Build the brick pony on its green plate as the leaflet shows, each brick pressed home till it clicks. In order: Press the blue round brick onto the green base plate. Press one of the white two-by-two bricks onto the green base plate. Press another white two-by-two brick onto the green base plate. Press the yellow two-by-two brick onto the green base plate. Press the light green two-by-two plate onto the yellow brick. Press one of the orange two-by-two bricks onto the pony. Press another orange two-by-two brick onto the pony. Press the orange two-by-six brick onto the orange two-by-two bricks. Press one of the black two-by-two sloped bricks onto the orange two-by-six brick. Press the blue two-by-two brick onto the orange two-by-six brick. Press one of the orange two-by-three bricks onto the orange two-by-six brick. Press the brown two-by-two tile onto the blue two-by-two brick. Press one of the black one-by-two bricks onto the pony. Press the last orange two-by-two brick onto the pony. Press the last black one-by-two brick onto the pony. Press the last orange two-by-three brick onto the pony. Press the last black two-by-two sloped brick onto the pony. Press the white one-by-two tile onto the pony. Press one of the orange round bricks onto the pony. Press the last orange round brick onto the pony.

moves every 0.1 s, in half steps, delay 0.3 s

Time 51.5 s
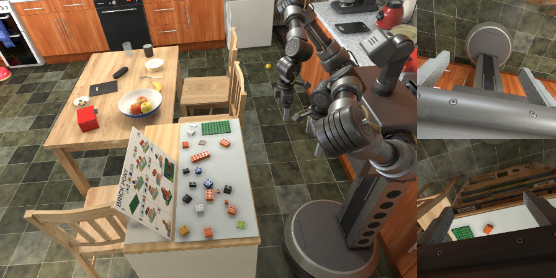C544 R570707502500600500501500400110e582611560 L583692436500600500499500600110e572618374

hold
B504500503
B516500509
B531500518
B544501526
B553502532
B557502533
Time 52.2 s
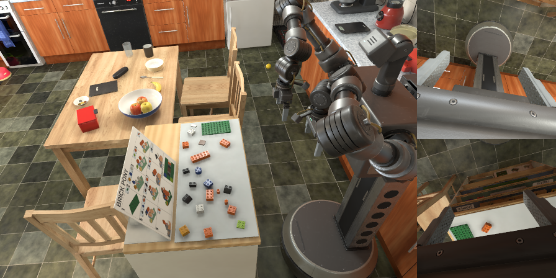C544 R567706501499600500502500400110e578611559 L581691435499600500497500600110e570618373

L500500497 B556502531
B551501528
B541501524
B527501516
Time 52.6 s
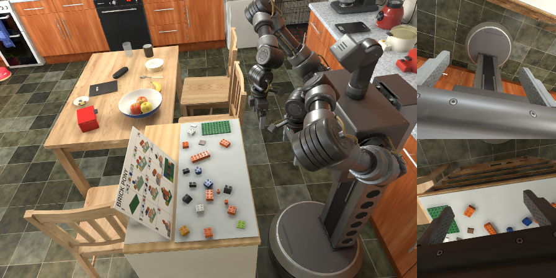C544 R538707490500600500512500401110e548611550 L559692426500600500488500599110e557618364

B512500508
hold
L511496504
hold
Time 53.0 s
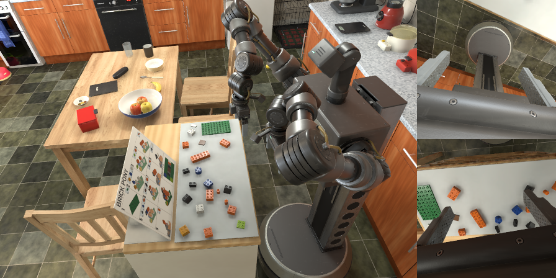C544 R520707482501600500518500402110e524611541 L545692419501600500482500598110e546618356

hold
hold
hold
hold
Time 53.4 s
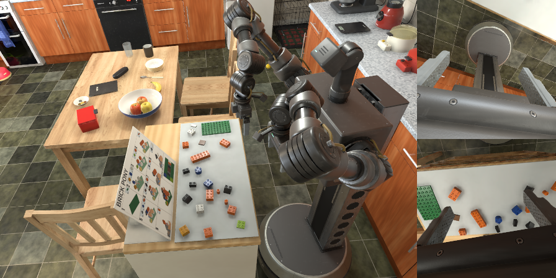C544 R523707483500600500518500402110e524611541 L547691420500600500482500598110e546618356

hold
hold
hold
R485512496500514500460 L498502477500492500500e519494476
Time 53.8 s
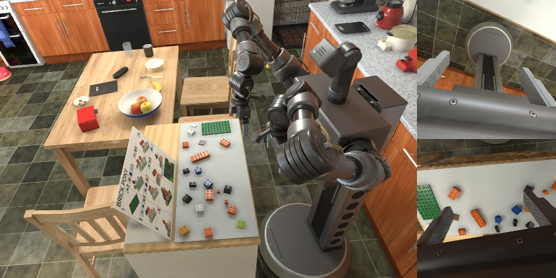C544 R522707482500600500518500402110e524611541 L546692419500600500482500598110e546618356

R474522495500530500460 L498504451500484500500e540490450
R470528493500538500460 L498506421500476500500e568486424
R468528491500540500460 L498508401500468500500e585488414
R467528490500540500460 L498506391500464500500e593494410
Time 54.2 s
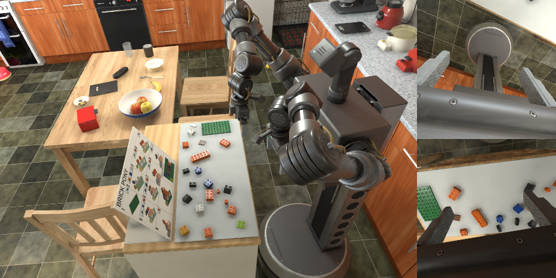C544 R520708482500600500512500401110e523612541 L546692417500600500478500598110e547618355

R467528492500538500463 L497506390500464500500e589504416
R465530494500538500500 L497508390500464500500e588508424
R465530494500540500500 L497508392500464500500e585510436
R465528494501540502500 L496508395500464500500e576516445
